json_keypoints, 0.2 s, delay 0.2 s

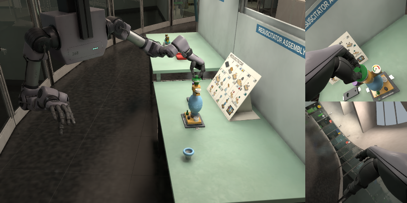R 450 -343 342, 69 -31 -65, 71 12 69, 96, tips 15 -12 123, 26 105 124, 5 106 125, -16 106 122, -40 102 103. L 441 509 315, 3 -1 -100, -64 -77 -1, 13, tips 14 -29 124, 21 -57 126, 5 -58 125, -12 -44 56, -28 -40 51. Base. Camera 1363 -716 916, -65 61 -45, 69 72 -2
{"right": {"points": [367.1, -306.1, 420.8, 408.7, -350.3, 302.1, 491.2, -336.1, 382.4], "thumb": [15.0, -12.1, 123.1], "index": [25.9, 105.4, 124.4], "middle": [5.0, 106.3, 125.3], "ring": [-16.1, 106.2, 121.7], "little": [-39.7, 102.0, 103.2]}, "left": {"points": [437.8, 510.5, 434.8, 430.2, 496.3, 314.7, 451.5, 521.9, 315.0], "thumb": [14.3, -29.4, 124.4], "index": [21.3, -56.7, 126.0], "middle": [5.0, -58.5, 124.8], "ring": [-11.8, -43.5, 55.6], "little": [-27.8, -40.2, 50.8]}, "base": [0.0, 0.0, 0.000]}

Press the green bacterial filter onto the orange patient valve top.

{"right": {"points": [367.1, -306.2, 420.8, 408.7, -350.4, 302.1, 491.2, -336.2, 382.4]}, "left": {"points": [437.9, 510.4, 421.2, 434.4, 501.2, 301.2, 447.2, 516.6, 301.3], "thumb": [19.3, -65.4, 108.4], "index": [19.3, -37.3, 117.0], "middle": [5.0, -44.0, 116.8], "ring": [-11.7, -43.6, 55.6], "little": [-27.5, -39.9, 51.3]}, "base": [0.0, 0.1, 0.000]}
